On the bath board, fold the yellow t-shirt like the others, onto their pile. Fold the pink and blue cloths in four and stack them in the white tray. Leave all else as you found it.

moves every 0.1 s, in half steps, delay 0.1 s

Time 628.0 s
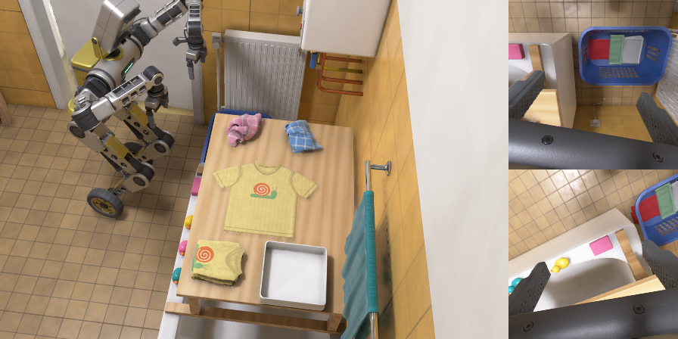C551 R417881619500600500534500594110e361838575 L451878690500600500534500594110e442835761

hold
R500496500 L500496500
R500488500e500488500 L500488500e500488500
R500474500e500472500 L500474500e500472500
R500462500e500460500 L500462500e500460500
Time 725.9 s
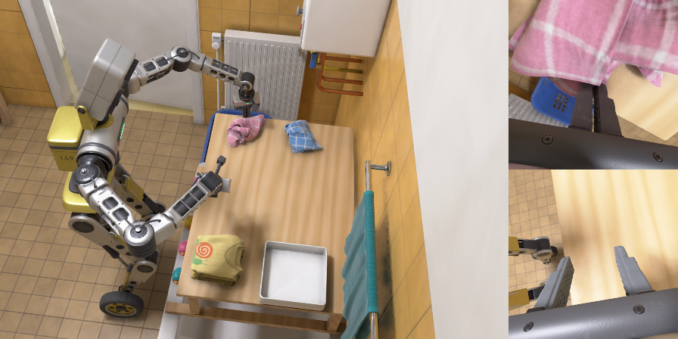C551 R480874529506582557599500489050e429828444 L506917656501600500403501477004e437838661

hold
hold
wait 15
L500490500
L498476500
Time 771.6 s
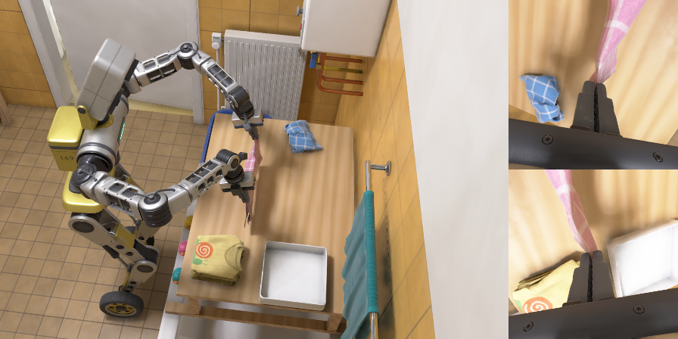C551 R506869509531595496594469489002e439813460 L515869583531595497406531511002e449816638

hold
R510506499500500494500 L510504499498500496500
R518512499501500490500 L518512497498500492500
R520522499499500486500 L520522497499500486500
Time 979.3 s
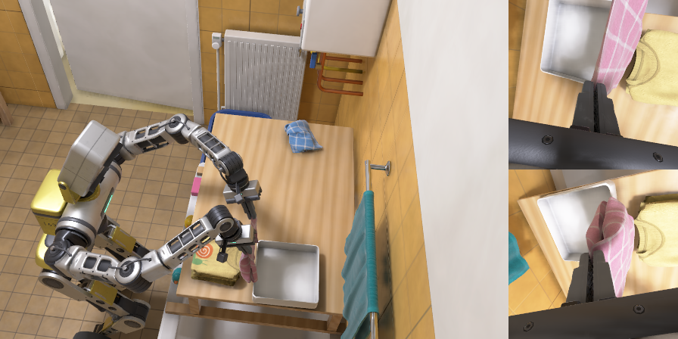C551 R510853456538592507407537506003e431832421 L512853487535589472408538505002e447825555

L500500504 B500500560
R500500504 L500500504 B500500568
B500500572
B500500573
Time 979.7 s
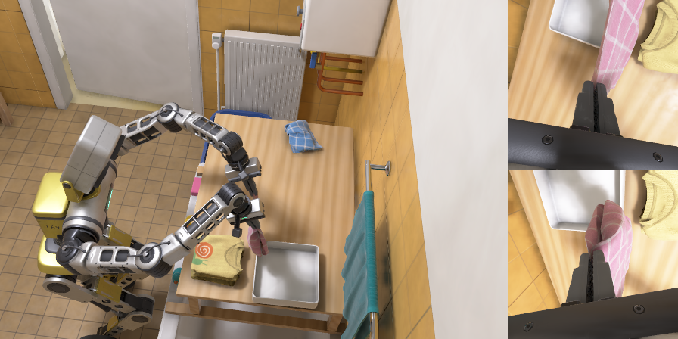C551 R516853481536592513408537490003e446832436 L512853513539589478408538490002e435825571

B500500571
B500500566
R500500500500500498500 B500500557
R500500498 B500500545
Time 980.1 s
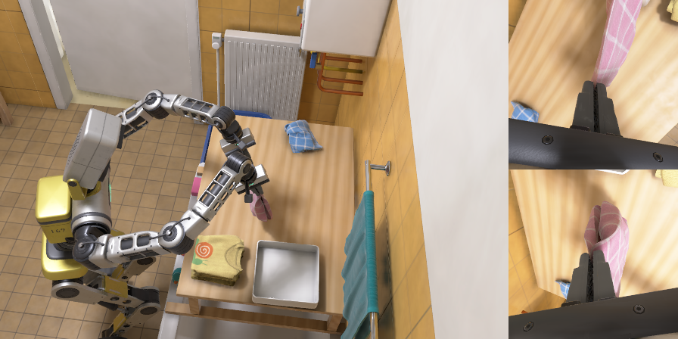C551 R517853514533592520412537472003e457832454 L507853544543589486412538471002e420825584

L500500498 B500500531
R500500496 B500500516
R500500496 L502500496
hold
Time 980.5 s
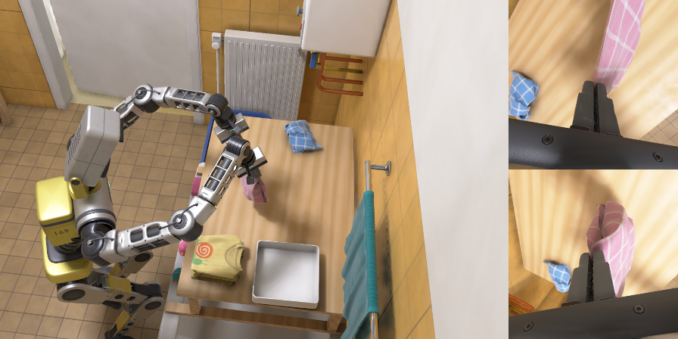C551 R515853526532592523415538465003e460832459 L503853555544589490415538464002e415825587

L500500498
R500500500
hold
hold
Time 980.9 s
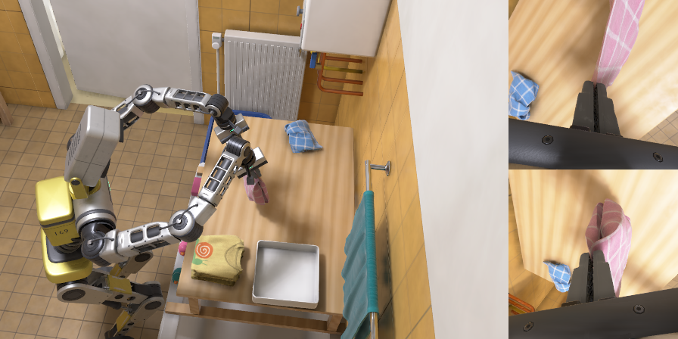C551 R515853525532592523414538465003e460832459 L503853555544589490414538465002e416825587

hold
hold
hold
R500498500 L500498500
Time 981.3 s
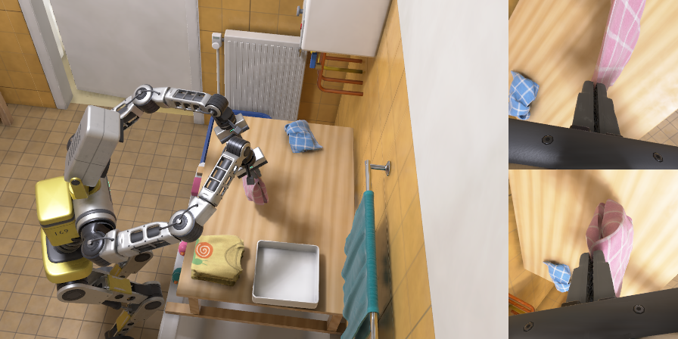C551 R515853525532592523414538465003e460832459 L503853555544589490414538465002e415825587

R500486500e500488500 L500488500e500488500
R500470500e500470500 L500472500e500470500
R500456500e500456500 L500456500e500458498
R500448500e498452504 L500446500e500454496
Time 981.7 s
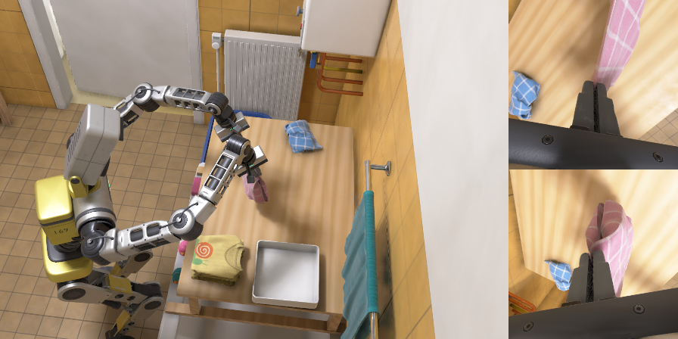C551 R515849525532592523414538465003e460827459 L503849555544589490415538465002e416819587

R500446500e498452504 L500446500e500454496
R500452500e498454502 L500452500e500454498
R500458500e500458500 L500460500e500456500
R500460500e500458500 L500460500e500458500
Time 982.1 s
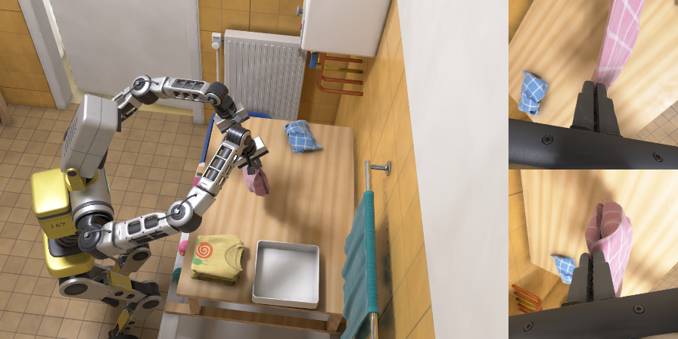C551 R515837525532592523414538465003e459817460 L503837555544589490414538465002e416809586

R500462500e500460498 L500460500e500460502
R500470500e502464494 L500468500e500462506
R500486500e504480494 L500486500e500476506
hold
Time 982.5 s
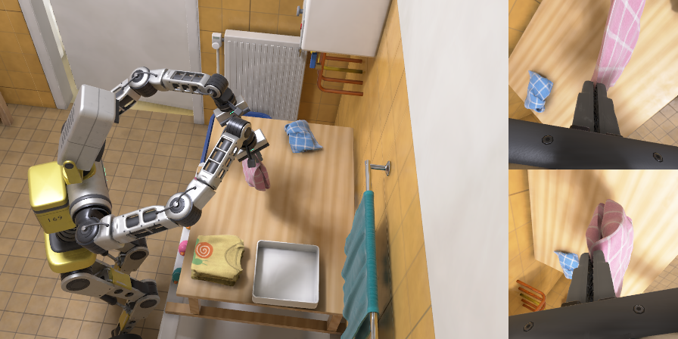C551 R515831525532592523414538465003e460810459 L503830555544589490415538464002e415802587

hold
hold
hold
hold
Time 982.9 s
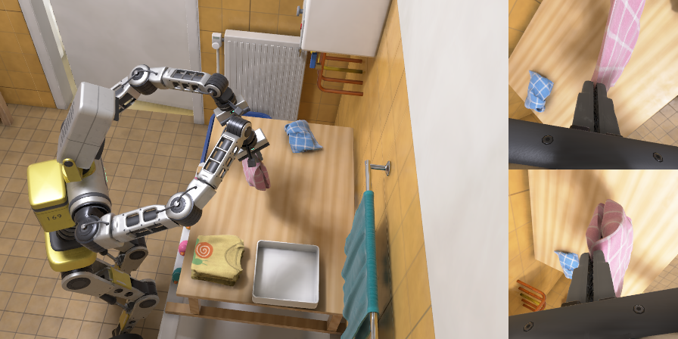C551 R515831525532592523414538465003e460810459 L503831555544589490414538465002e415802587

hold
hold
hold
R500500500500500500537
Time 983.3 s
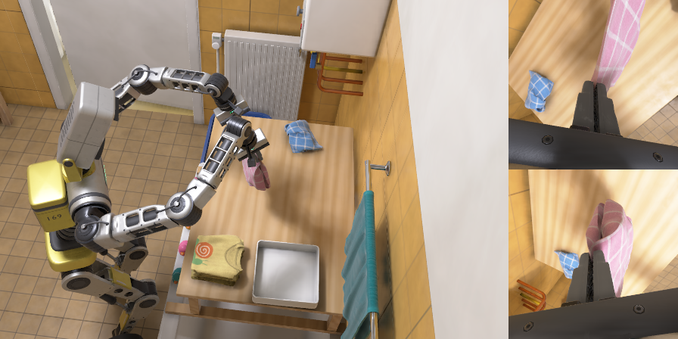C551 R515831525532592523414538465003e460810459 L503831555544589490414538465002e415802587

hold
hold
hold
hold
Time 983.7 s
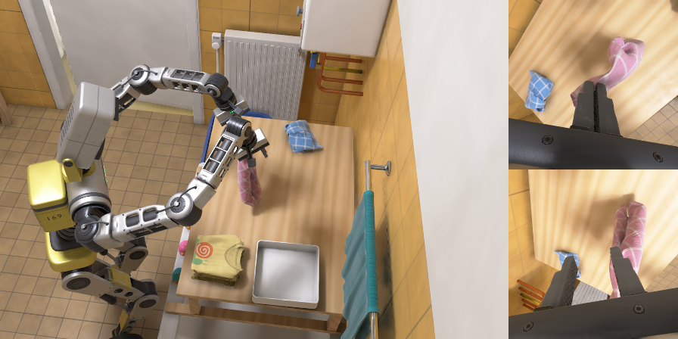C551 R515831525532592523414538465040e460810459 L503831555544589490414538465002e415802587

hold
hold
hold
hold
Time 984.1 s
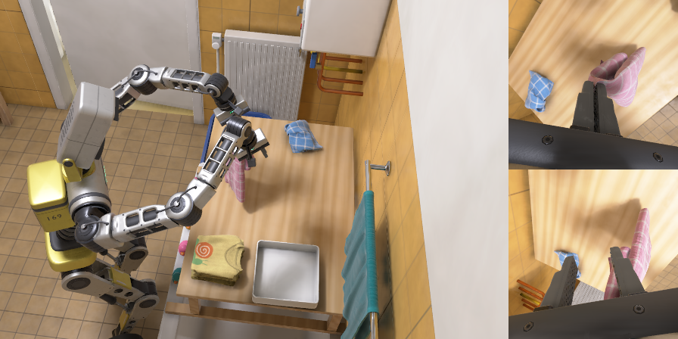C551 R515831525532592523414538465040e460810459 L503831555544589490414538465002e415802587

R491496483 L496480508
R482494467 L491458515
R473492456 L487438521
R466494458504500502500 L484436525500502500500
